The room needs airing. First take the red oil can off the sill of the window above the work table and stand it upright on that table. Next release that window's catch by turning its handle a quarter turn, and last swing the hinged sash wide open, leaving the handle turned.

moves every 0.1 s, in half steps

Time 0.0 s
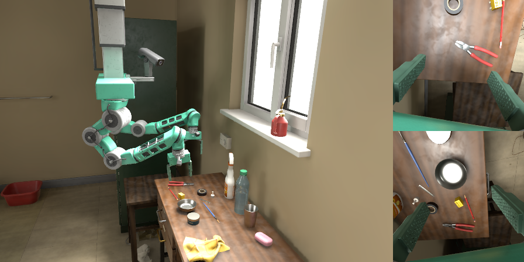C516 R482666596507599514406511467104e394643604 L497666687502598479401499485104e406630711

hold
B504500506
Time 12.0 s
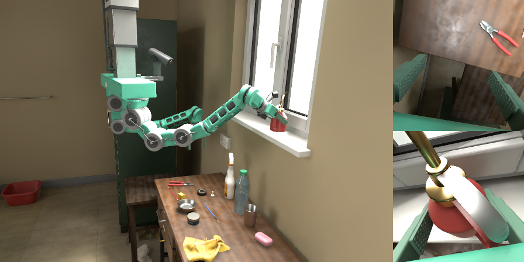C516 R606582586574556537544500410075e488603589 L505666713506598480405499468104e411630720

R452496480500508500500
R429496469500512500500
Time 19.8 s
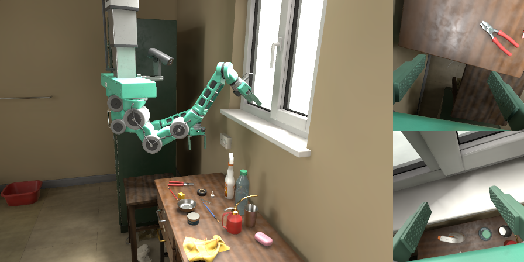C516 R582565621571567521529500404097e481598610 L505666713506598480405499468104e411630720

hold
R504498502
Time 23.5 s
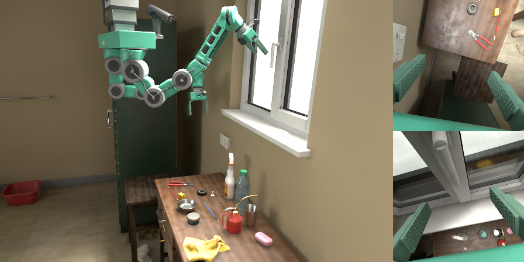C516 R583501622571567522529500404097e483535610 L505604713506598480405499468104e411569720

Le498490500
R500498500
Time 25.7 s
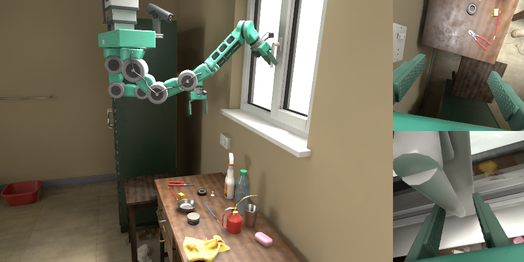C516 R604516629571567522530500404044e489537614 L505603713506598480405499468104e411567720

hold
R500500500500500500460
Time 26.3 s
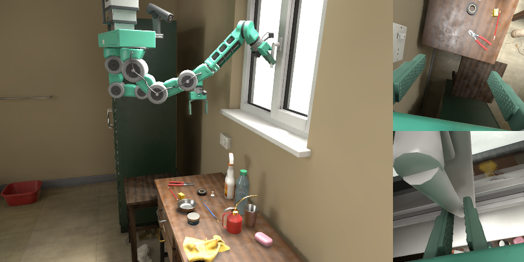C516 R604516630571567522530500404017e489537614 L505603713506598480405499468104e411567720

hold
hold
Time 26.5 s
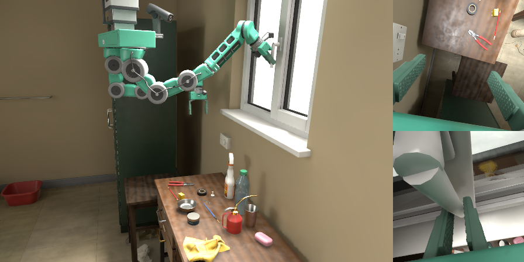C516 R604516630571567522530500404016e489537614 L505603713506598480405499468104e411567720

hold
R505498484492500497500
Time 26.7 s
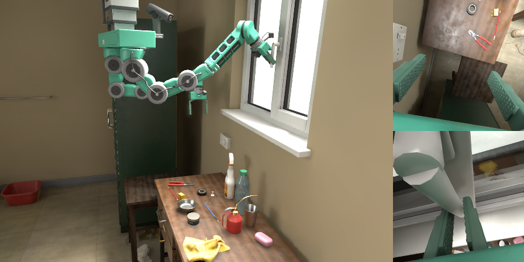C516 R604516630571567522530500404016e489537614 L505603713506598480405499468104e411567720

R510496469481500493500
R513494455467502490500
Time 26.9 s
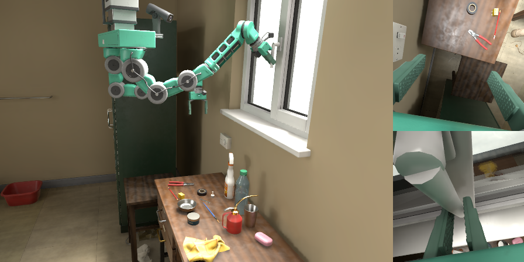C516 R604516629571567522531498405016e489537614 L505603713506598480405499468104e411567720

R518490444457504487500
R518484442453502486500
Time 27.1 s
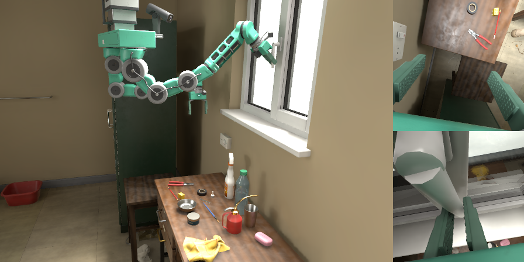C516 R605516626574566514531485406016e489538615 L505603713506598480405499468104e411567720

R518480442453504484500
R518474442453504484500
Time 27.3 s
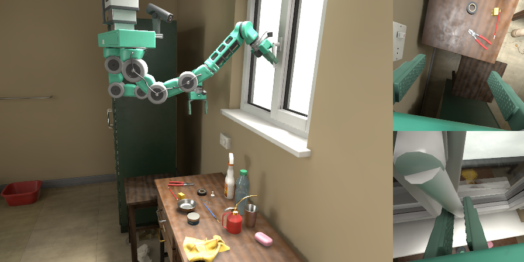C516 R606515622576564505530471409016e490539616 L505603713506598480405499468104e411567720

R518470442453504484500
R518464444453504484500
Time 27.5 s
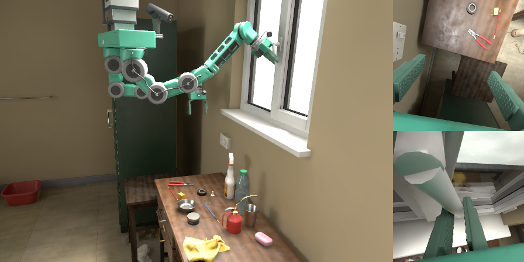C516 R608513619579561496529457415016e490540617 L505603713506598480405499468104e411567720

R516460447455504483500
R516456449455504483500
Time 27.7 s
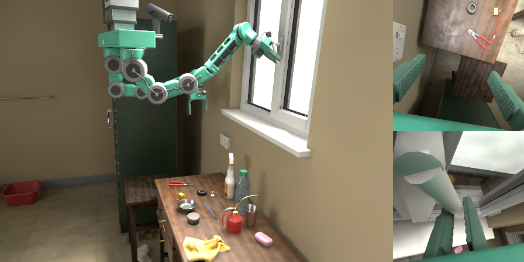C516 R608512616581558490527447420016e490542618 L505603713506598480405499468104e411567720

R514450451454504481500
R515446455454504481500
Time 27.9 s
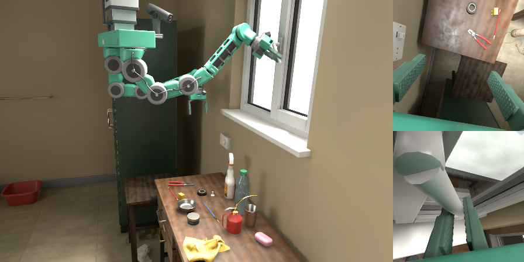C516 R609509612584551480524433430016e490543619 L505603713506598480405499468104e411567720

R513442457454504481500
R511438461454504481500
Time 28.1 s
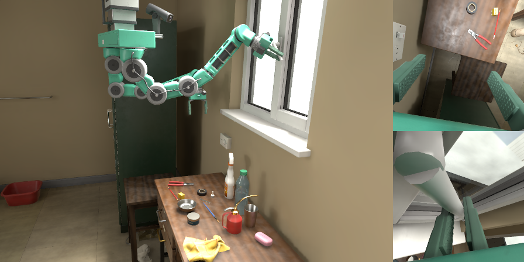C516 R610506610586544474521423440016e490545620 L505603713506598480405499468104e411567720

R509434465454504481500
R508432469456502481500
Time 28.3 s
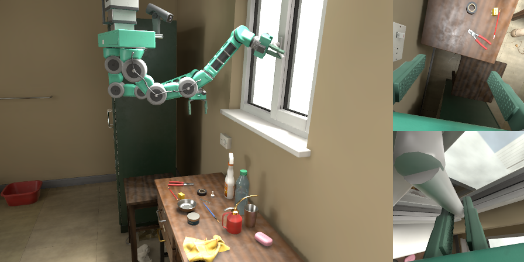C516 R611504608587538469519416449016e489547620 L505603713506598480405499468104e411567720

R508428473454502479500
R506424479454502479500
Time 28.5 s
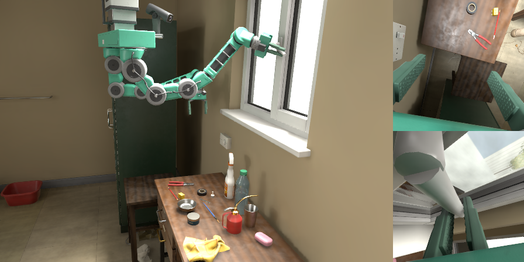C516 R611500606589528464514408464016e489549621 L505603713506598480405499468104e411567720

R505422486454502479500
R501422490456502479500
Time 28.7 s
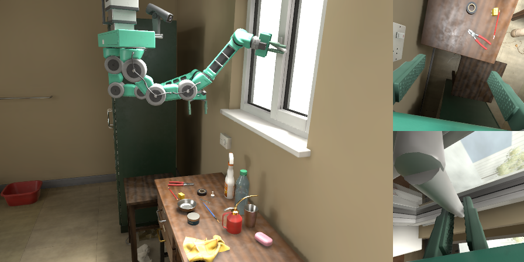C516 R612496605590519460510403477016e489550621 L505604713505598480405499468104e411567720

R500422496458500479500
R498426500464500481500
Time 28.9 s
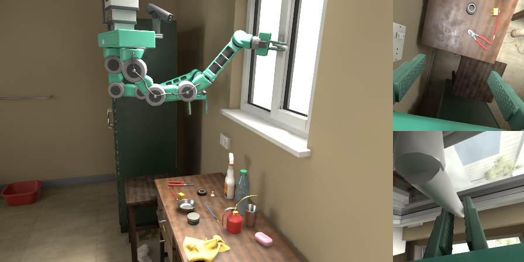C516 R612493604590510458507401490016e488552621 L505603713506598480405499468104e411567720

R498432504471500482500
R498432504481500485500
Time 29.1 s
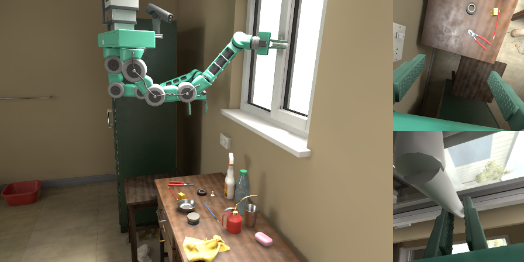C516 R612490604591504458504400499016e488553621 L505604713505598480405499468104e411567720

L506498500
hold
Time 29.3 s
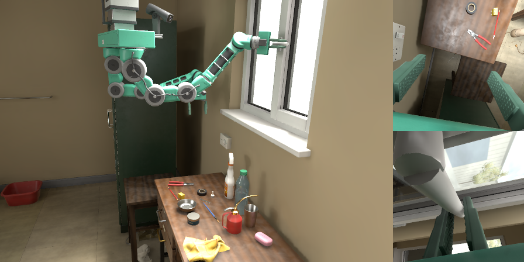C516 R612489604590503458504400502016e488553622 L504604713505598480405499468104e411567720

hold
R488468499499492490500
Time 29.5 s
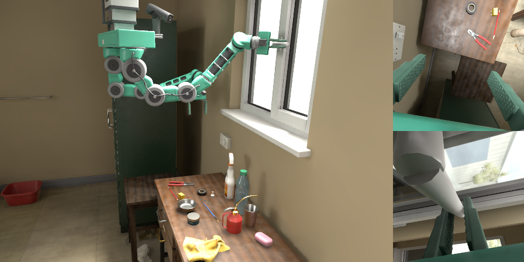C516 R612489604590503458504400502016e488553622 L504604713505598480405499468104e411567720

R475486490503486492500
R456490479503476492500
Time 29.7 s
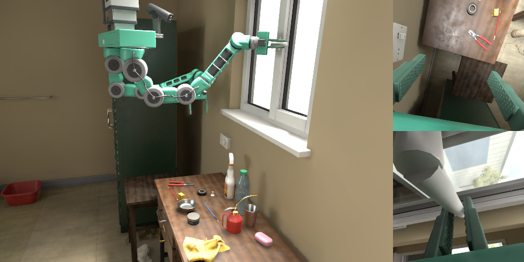C516 R610489603593502464502400501016e486556620 L505603713506598480405499468104e411567720

R446492472504472496500
R441492462502468498500
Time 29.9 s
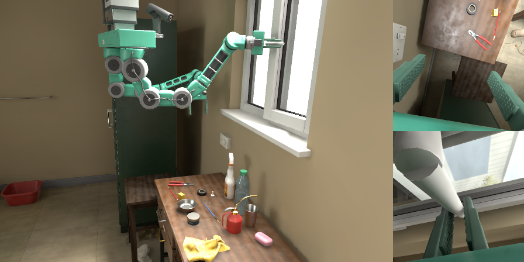C516 R605489601596501472501400501016e482560615 L505603713506598480405499468104e411567720

R440492454502466498500
R440492446502466498500
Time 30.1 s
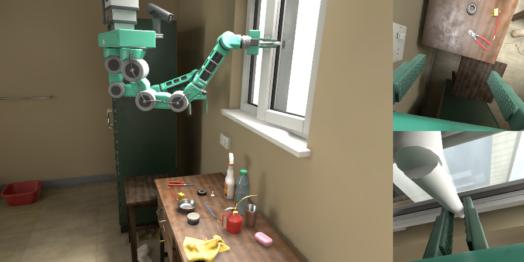C516 R597489595599501489501400501016e478563609 L505603713506598480405499468104e411567720

R441492442502466498500
R447492438502468498500
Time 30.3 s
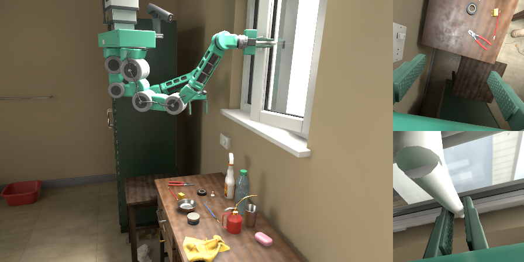C516 R591489590600501504501400501016e475565602 L505603713506598480405499468104e411567720

R451492434502468500500
R457492431502466500500
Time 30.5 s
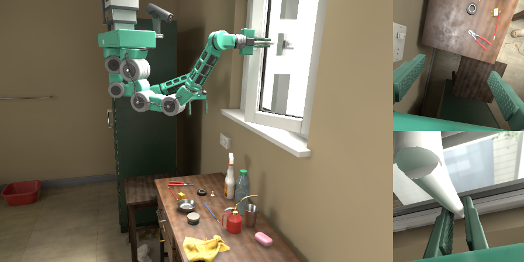C516 R586489583599501517501400501016e472565595 L505603713506598480405499468104e411567720

R460492427502466500500
R466492424502466500500
